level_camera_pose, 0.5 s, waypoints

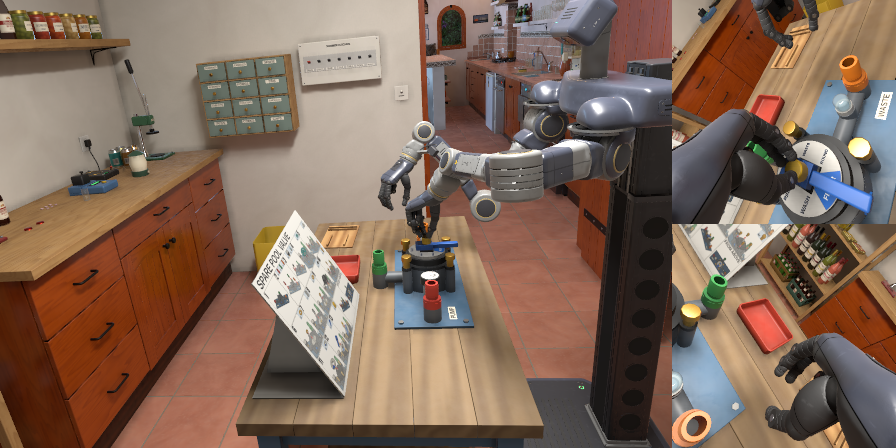R 146 494 1487, 0 100 0, -93 0 -37, 35, tips 15 22 124, 24 72 126, 6 72 125, -9 40 66, -22 39 60. L 197 509 1259, 0 100 0, 69 0 -72, 9, tips 14 -36 124, 24 -59 126, 6 -60 126, -10 -40 66, -21 -39 59. Base. Camera 659, -3 34 94, 100 10 0
R536624622500600500407500463035t500500500i500500500m500500500r500500500l500500500 L549627565500600500569500428009t500500500i500500500m500500500r500500500l500500500 B500500500

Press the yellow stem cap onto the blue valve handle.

L549628565500600500569500428000t502494498i499506498m500505498r500499495l500500497 B500499500
